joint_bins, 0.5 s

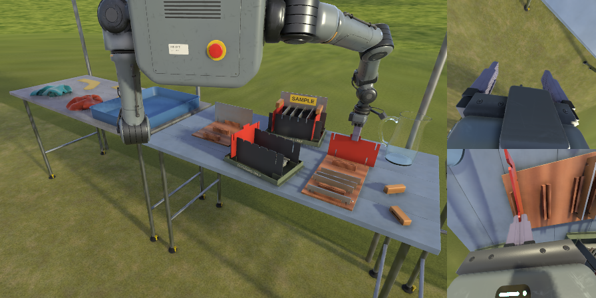R joints 73 56 -115 50 -53 15 27, 468 -600 1026, 0 0 -100, -91 42 0, 3. L joints -10 -3 27 112 10 -102 -37, 321 418 1043, 0 0 -100, 0 -100 0, 94. Torso joints 702. Base. Camera -778 -194 1592, 87 15 -48, 17 -98 0

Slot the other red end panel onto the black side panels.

135 133 129 136 122 124 127 1 128 128 128 128 128 128 128 255 128 128 128 128
